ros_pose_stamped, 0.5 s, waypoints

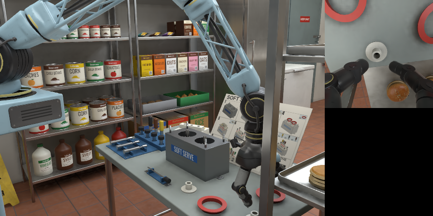R 508 -559 77, 6 -1 -100, 93 -37 6, 36, tips 0 -31 176, 30 124 157, 0 29 178, -30 124 157. Base. Camera -203 -892 527, 69 68 -23, 70 -72 -3
pose: {position: {x: 0.5076, y: -0.5591, z: 0.0772}, orientation: {x: 0.826, y: 0.563, z: 0.019, w: 0.022}}
gripper: {position: 0.0363}
thumb: {thumb_x: 0.0000, thumb_y: -0.0308, thumb_z: 0.1756}
index: {index_x: 0.0303, index_y: 0.1242, index_z: 0.1574}
middle: {middle_x: 0.0000, middle_y: 0.0288, middle_z: 0.1778}
ring: {ring_x: -0.0303, ring_y: 0.1242, ring_z: 0.1574}
base: {forward: 0.0000, left: 0.0000, turn_left: 0.000}

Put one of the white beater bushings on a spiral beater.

pose: {position: {x: 0.5073, y: -0.5567, z: 0.0335}, orientation: {x: 0.826, y: 0.562, z: 0.015, w: 0.024}}
gripper: {position: 0.0291}
thumb: {thumb_x: 0.0000, thumb_y: -0.0258, thumb_z: 0.1756}
index: {index_x: 0.0303, index_y: 0.1245, index_z: 0.1572}
middle: {middle_x: 0.0000, middle_y: 0.0238, middle_z: 0.1778}
ring: {ring_x: -0.0303, ring_y: 0.1245, ring_z: 0.1572}
base: {forward: 0.0002, left: 0.0000, turn_left: 0.000}
